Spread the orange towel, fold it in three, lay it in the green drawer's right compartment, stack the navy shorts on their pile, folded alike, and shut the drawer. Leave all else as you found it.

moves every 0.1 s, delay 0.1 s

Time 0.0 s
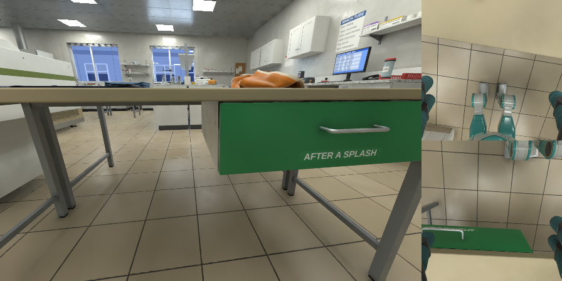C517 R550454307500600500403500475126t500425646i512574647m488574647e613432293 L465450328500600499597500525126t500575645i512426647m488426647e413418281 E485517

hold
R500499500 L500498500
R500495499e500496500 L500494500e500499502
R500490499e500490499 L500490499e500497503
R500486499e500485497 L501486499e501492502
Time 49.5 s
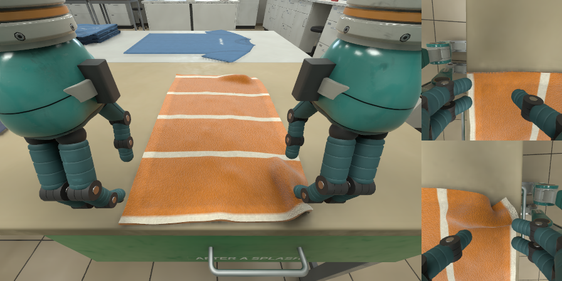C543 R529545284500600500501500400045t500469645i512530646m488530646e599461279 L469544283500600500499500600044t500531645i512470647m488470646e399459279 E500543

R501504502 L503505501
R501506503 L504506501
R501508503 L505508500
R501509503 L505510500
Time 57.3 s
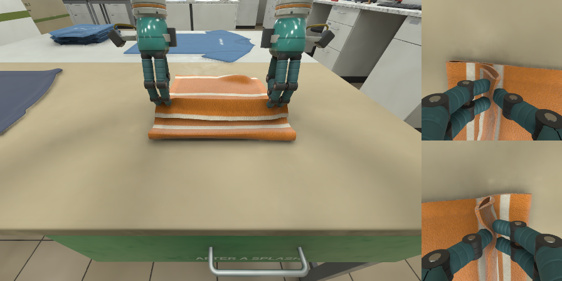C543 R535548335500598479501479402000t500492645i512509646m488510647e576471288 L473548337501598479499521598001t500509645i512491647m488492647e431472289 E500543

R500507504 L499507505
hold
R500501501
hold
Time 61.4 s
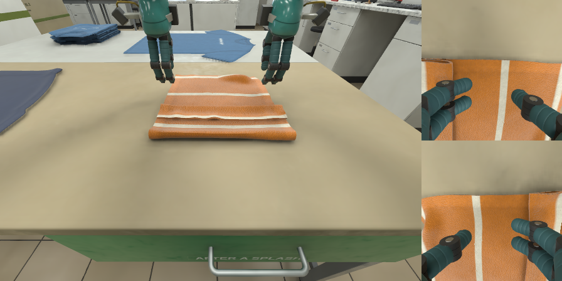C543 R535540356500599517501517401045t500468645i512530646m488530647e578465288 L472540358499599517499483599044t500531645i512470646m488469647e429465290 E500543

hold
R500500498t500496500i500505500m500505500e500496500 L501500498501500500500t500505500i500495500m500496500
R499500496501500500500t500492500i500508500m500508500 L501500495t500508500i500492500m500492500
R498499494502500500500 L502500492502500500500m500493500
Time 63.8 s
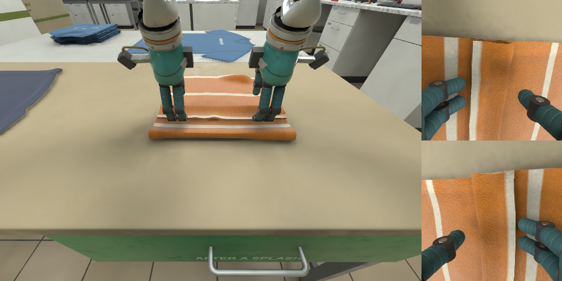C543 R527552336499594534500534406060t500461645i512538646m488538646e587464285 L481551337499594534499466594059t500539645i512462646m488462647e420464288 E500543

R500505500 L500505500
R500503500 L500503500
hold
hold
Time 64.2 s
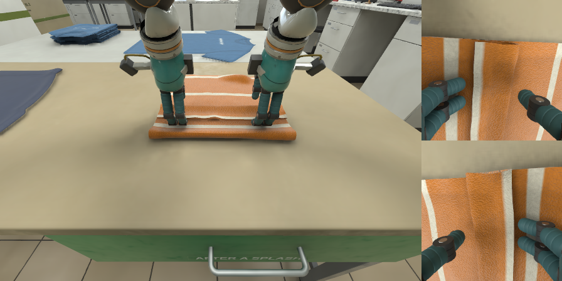C543 R527554336499594534500534406060t500461645i512538646m488538646e587466285 L481554337499594534499466594059t500539645i512462646m488462647e420466288 E500543

R500501501 L500501501i500499500
R500500503m500501500 L500500503
R500500506 L500500506m500499500e503497501
R500499509 L500499509
R500500511i500501500 L500500511
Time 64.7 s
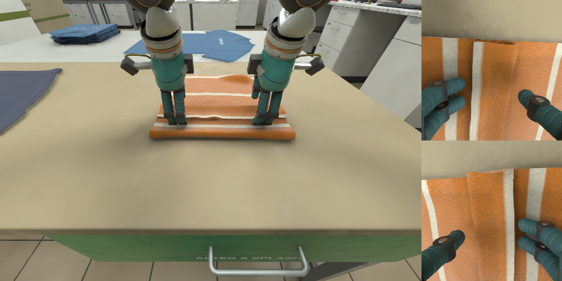C543 R527554337499594534500534406060t500461645i512538646m488538646e587466286 L481554338500594534499466594060t500539645i512462646m488462647e421465288 E500543

R500499512i500501501 L500499512
R500500512 L500500513
R500500513 L500500514
R500500513i500499500 L500500513
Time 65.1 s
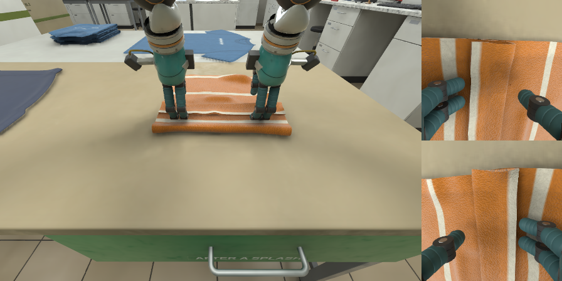C543 R527554342499594534500534406061t500461645i512539647m488539646e585467286 L481553343500594534499466594060t500539645i512462646m488461647e423466289 E500543

R500499513 L500500513
R500500513 L500500513
R500500513 L500500513
R500500513 L499500514m500501500
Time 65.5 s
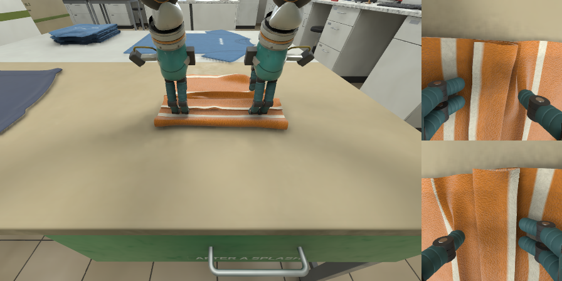C543 R527553348499594534500534406061t500461645i512539647m488539646e582468287 L481553349500594534499466594060t500539645i512462646m488461647e425468289 E500543

R500500513 L499500514
R500500513 L500500513
R500499514 L500499514
R500500514 L500499514
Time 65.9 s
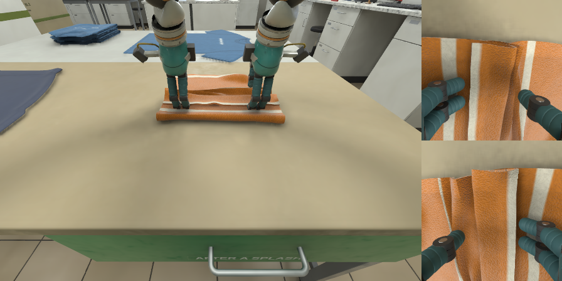C543 R527553354499594534500534406061t500461645i512539647m488539646e579469288 L481553355500594534499466594060t500539645i512462646m488462647e428469289 E500543

R500500514 L500500514
R500500514 L500500514
R500500514 L500500514
R500500513 L500499514
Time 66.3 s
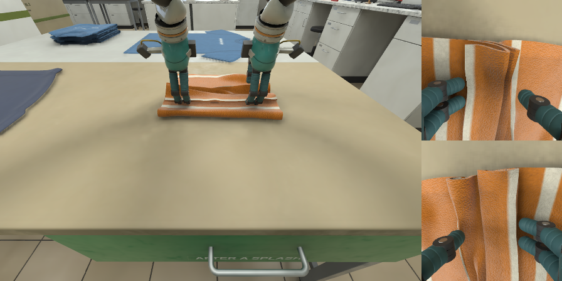C543 R527553360499594534500534406061t500461645i512539647m488539646e575471289 L481553361500594534499466594060t500539645i512462646m488462647e433472290 E500543

R500500511 L500499513
R500499511 L499499512
R500498510 L500499510
R500495510 L500495510
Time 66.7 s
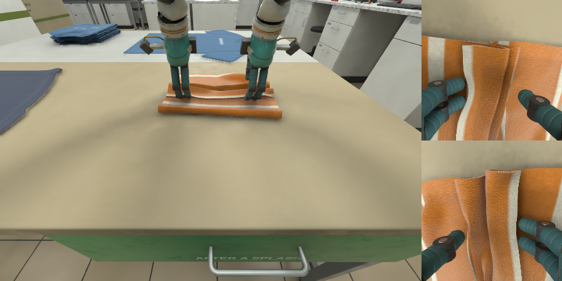C543 R527553365499594534500534406061t500461645i512539647m488539646e570473289 L481553366500594534499466594060t500539645i512462646m488462647e438474290 E500543

R500492509e490496501 L500492510
R500490508e491494501 L500490509
R500489508e492495501 L500490507
R500492506e494498502 L500491506
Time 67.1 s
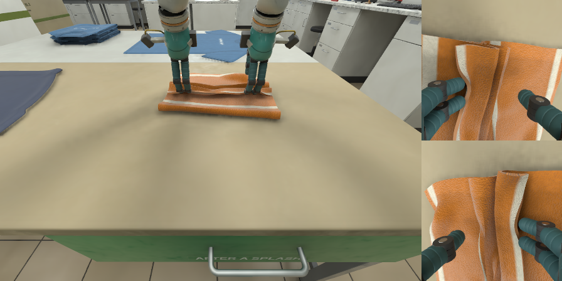C543 R527550369499594535500535406061t500461645i512539647m488539646e567473289 L481550370500594534499466594060t500539645i512462646m488462647e442474289 E500543

R500491505e497497501 L500491505
R500493503e498498501 L500493504
R500495502e498498501 L500495503
R500498501e499499501
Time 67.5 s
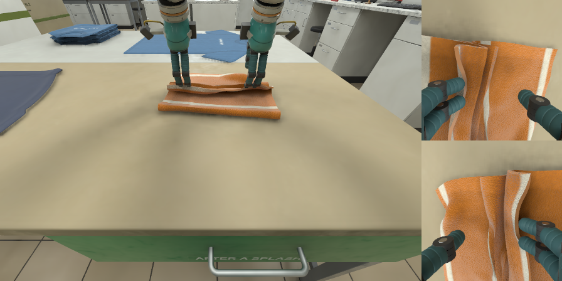C543 R527546371499594534500534406061t500461645i512539647m488539646e565471290 L481546372500594534499466594060t500539645i512462646m488462647e445473289 E500543

R500499501e499500501 L500499500
hold
hold
hold
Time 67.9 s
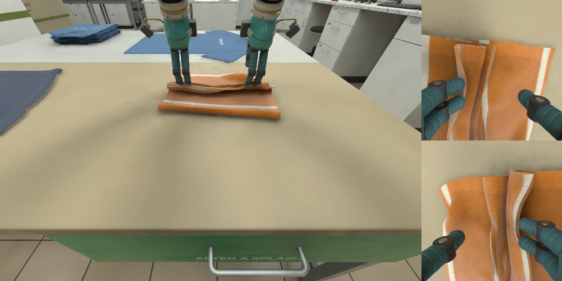C543 R527546372499594534500534406061t500461645i512539647m488539646e565471290 L481546373500594534499466594060t500539645i512462646m488462647e445473289 E500543

R500500498t500508500i500492499m500492500 L500500499501500500500t500495500i500508500m500505500
R500500496501500500500t500503500i500498500m500498500 L500500497502500500500i500510500
R501500495502500499500t500511499i500492499m500492499 L500499495502500500500t500495500i500505500m500505500
R501500494503500499500t500505500i500495500m500495500 L500499492502500500500t500495500i500505500m500505500
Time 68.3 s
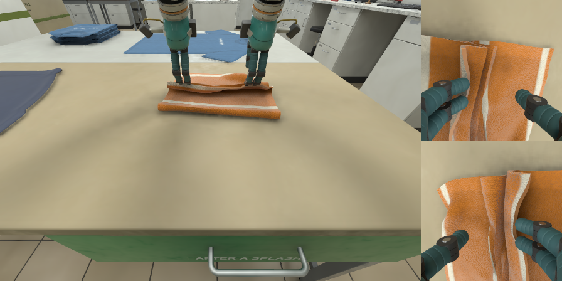C543 R527546371499594535500535406053t500465645i512535647m488535647e566471290 L481546372500593536499464593051t500535645i512468647m488466647e443472290 E500543

R501500493504500500500 L499499491503500500500t500495500m500505500
R502500492504500500500i500499500m500499500 L498500490504500500500t500498500i500502500m500502500
R502500491504500500500t500510498i500492499m500493499 L498501490505500500500t500490498i500508499m500508499
R502500492505500500500t500501500i500498500m500498500 L498501491505500500500t500496499i500503499m500503499
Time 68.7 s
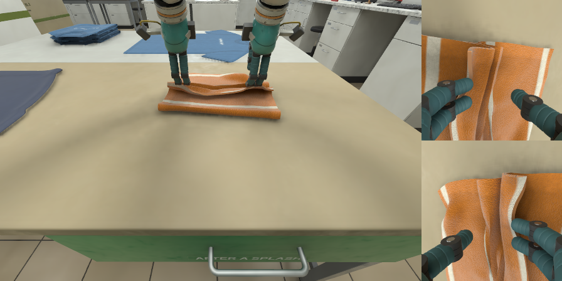C543 R528546367500591541501541409043t500470645i512530646m488530646e572468289 L480545368500591541499459591043t500531645i512471646m488470647e435469290 E500543

R504501493506500500500t500506499i500495499m500495499 L498501492505500500500t500491498i500507498m500508498
R505502493505500500500t500496501i500502501m500501501 L497502492505500500500t500504501i500497500m500498500
R506503493505500500500 L495503493505500500500i500496501
R507503494505500500500 L495503493505500500500e489494499
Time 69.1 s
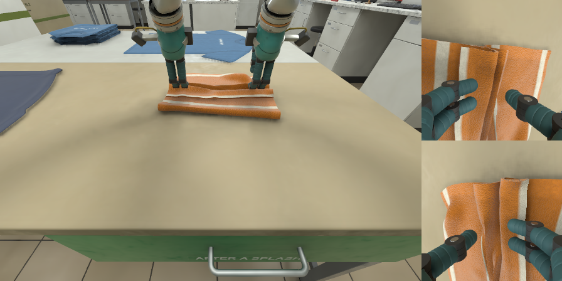C543 R530546364500588548501548412036t500474645i512526646m488527646e578466288 L479546365499588548499452588034t500526644i512475645m488475646e429467289 E500543

R508504495505500500500i500501500 L494503494505500500500e490495499
R509504495505500500500 L494503495505500500500e490497498
R507503496504500501500 L494503496504500499500
R506503497503500501500 L496504496503500499500
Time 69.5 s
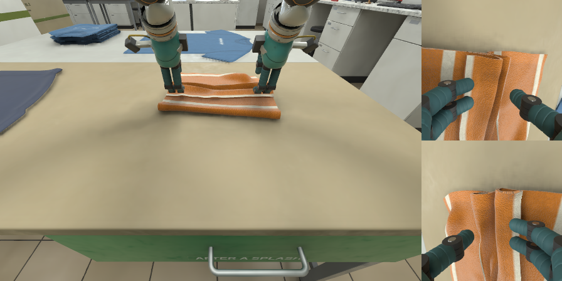C543 R533547362500584554500554416040t500471645i512528647m488528647e583466287 L476547363499584555499445584040t500529645i512472646m488472646e424465289 E500543

R505503499503500500500 L496503498502500500500
R504502500 L498502499
L499501500
hold
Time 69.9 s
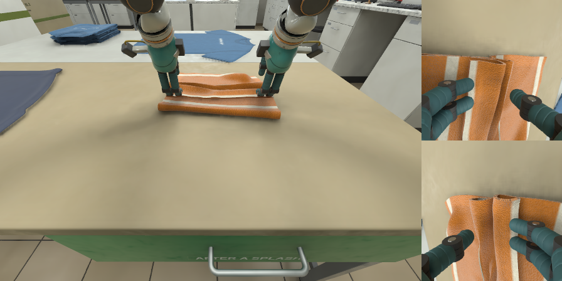C543 R535549362499582557500557418040t500471645i512528647m488528647e586467286 L475548362500582557499443582040t500529645i512472646m488472646e422465288 E500543

L500500500501500500500
hold
hold
R500499498t500504500i500496500m500495500 L500499499499500500500t500496500i500504500m500503500
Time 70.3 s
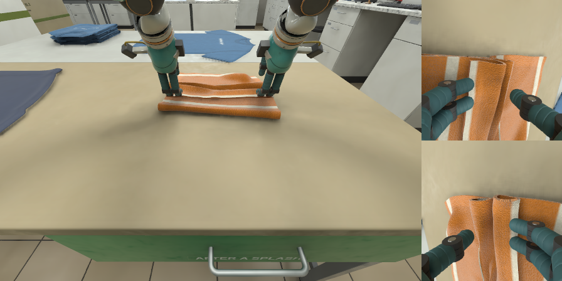C543 R535549362499582557500557418040t500471645i512528647m488528647e586467286 L475548362500582558499442582040t500529645i512472646m488472646e422465288 E500543

R500499496499500500500i500495500 L499499498498501500500m500504500
R500498494497501500500t500504500i500495500 L499498496497501501500t500495500i500504500
R500498492496501501500t500505499i500496499m500495499 L499498494496501501500t500499500i500499500m500500501
R500497490495501501500t500502500i500499500m500499500 L499498493495501501500t500494498i500504499m500503499
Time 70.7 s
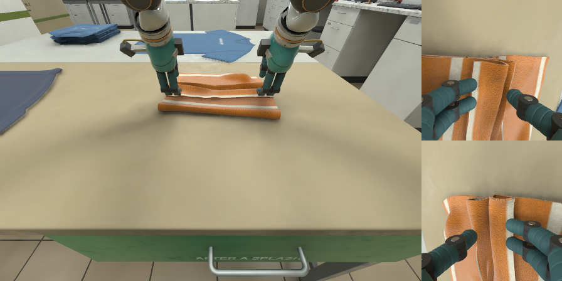C543 R535548359499584554499554416030t500476645i512523646m488523647e587466285 L475547360500584554501446584032t500525645i512476646m488475646e421464288 E500543

R500498488494502501500t500505499i500496499m500495499 L499498492495502501500t500499500i500502500m500502500
R499498487494502501500t500499500i500500501m500501500 L499499492494502501500t500495499i500504499m500504499
R500499487494502501500e501492500 L498500491494502501500t500490497i500508498m500508498
R500499487494502501500t500498501e500493500 L498500491494502501500t500499500i500501500m500501500
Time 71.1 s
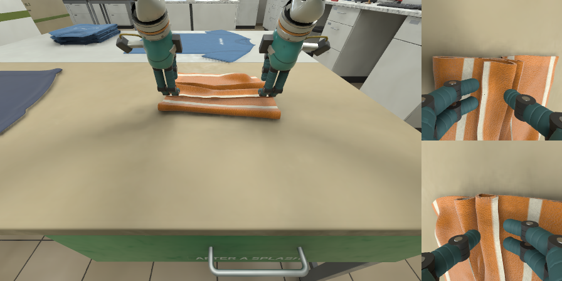C543 R535547354500588548497548412026t500478645i512521646m488521646e588464285 L474547357500588548503452588026t500521644i512478646m488478646e421463288 E500543

R499500487493502500500t500499501i500501500 L498500491493502501500t500505501i500498501m500498501
R500501486493502500500 L498500491493501500500t500507503
R500502485493502500500 L498502490493502500500m500498501
R499502485493502500500 L498502489494502500500
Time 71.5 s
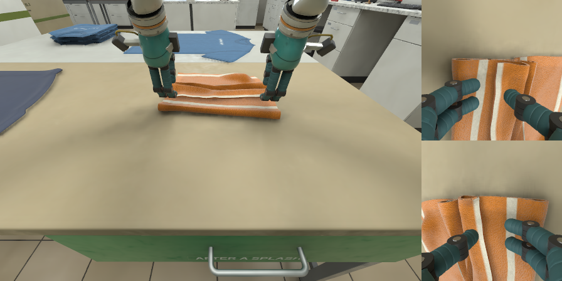C543 R535548348501592539493539408029t500476646i512523647m488523646e588462285 L473548353500592538506462592028t500523645i512478646m488478646e420462288 E500543

R499502485494502500500 L498502489494502500500
R499504485494502500500 L498504490493502500500
R500505487493502500500 L499505492493502500500
R500506490493502500500 L499506493493502500500
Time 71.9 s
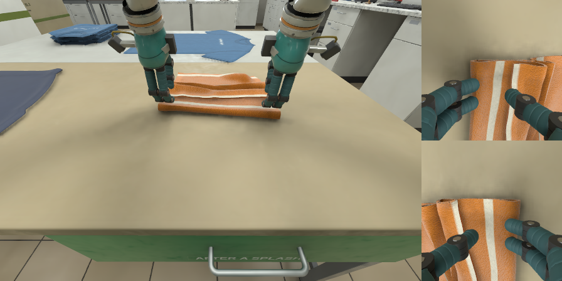C543 R534549341502595530491530405029t500476646i512523647m488523646e589462285 L473549348502596529509471595029t500524646i512478646m488477647e418462287 E500543

R500507493494502500500 L499506495494502500500
R499509496495501500500 L499508498496501500500
R499510498497501500500 L500510499497501500500
R500512500 L500513500
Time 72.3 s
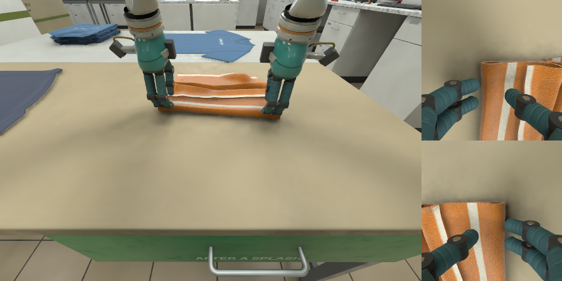C543 R534552338502598522488522403029t500476646i512523647m488523646e588464285 L472552346502598522512478597029t500524646i512478646m488477647e419464287 E500543

R501513500499500500500 L500513500
R500511500 L500511500
R499508500 L500508500
hold
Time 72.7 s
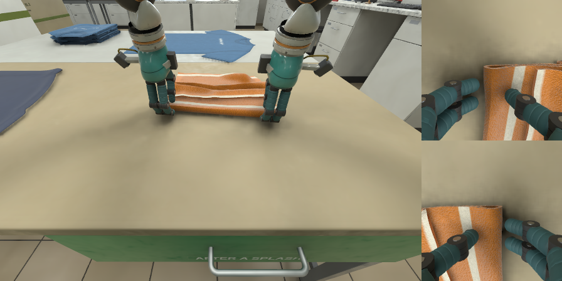C543 R534557338502598520488520403029t500476646i512523647m488523646e586467286 L472557346502598521512479597029t500524646i512478646m488477647e420468288 E500543

hold
hold
Rt500505500i500495500m500496500 Lt500494499i500504500m500505500
R501500501 L500500501
Rt500505500i500495500m500496500 Lt500494499i500504500m500505500
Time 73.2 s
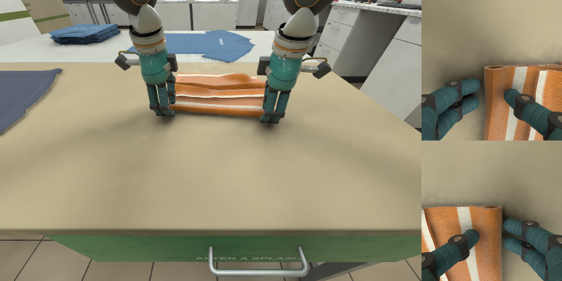C543 R534558338502598520488520403025t500478646i512521647m488521646e586468286 L472558346502598521512479597024t500521646i512480646m488479647e420469288 E500543

Rt500505500i500495500m500495500 Lt500495500i500504500m500505500
Rt500505500i500495500 Lt500496500i500504500m500505500
Rt500505500i500495500m500495500 Lt500496500i500504500m500505500
Rt500505500i500494500m500495500 Lt500496500i500504500m500505500
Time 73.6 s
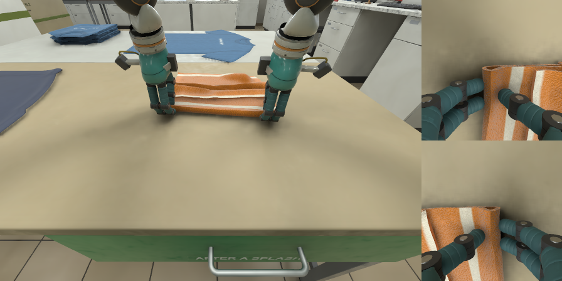C543 R534558338502598520488521403013t500485646i512514647m488515646e586468286 L472558346502598521512479597012t500515645i512485646m488486647e421469288 E500543

Rt500506500i500494500m500495500 Lt500496500i500504500m500505500
Rt500506500i500494500m500495500 Lt500496500i500504500m500505500
Rt500506499i500494499m500495500 Lt500495500i500504500m500505500
Rt500507499i500493499m500495500 Lt500495500i500505500m500506500
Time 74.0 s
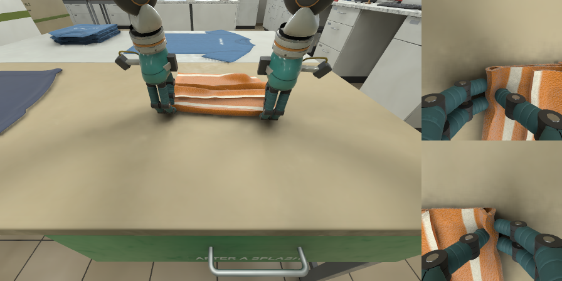C543 R534558338502598520488521403005t500489646i512510647m488511647e586468286 L472558346502598521512479597006t500512646i512488646m488490647e421469288 E500543

R500501500t500507499i500493499m500494500 Lt500494500i500505500m500506500
Rt500502499i500493499m500493499 Lt500494499i500505500m500507499
Ri500497499m500492499 Lt500498499i500506500m500509499
Rm500491498 Li500507499m500505498
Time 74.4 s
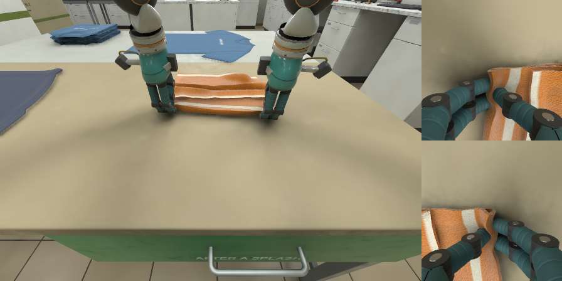C543 R534558338502598520488521403002t500489647i512508648m488508648e586468286 L472558346502598521512479597001t500510647i512491648m488492649e421469288 E500543

Rt500506498i500494498m500496498 Li500508499m500504498
Rt500516493i500487494m500489494 Lt500493497i500504498m500507497
Rt500524488i500481491m500483491 Lt500483493i500510495m500514494
Rt500528484i500478488m500480489 Lt500475487i500517491m500521490
Ri500479489 Lt500472484i500520489m500523488
hold
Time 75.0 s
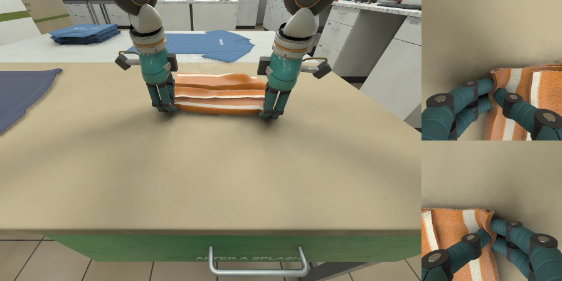C543 R534558338502598520488521403000t500491646i512506647m488506647e586468286 L472558346502598521512479597000t500509646i512495647m488495648e421469288 E500543

R500500501t500525485 L500501501t500474485
hold
R500501501 L500501501
R500501501 L500500502
R500501501
R501501502 L500501501
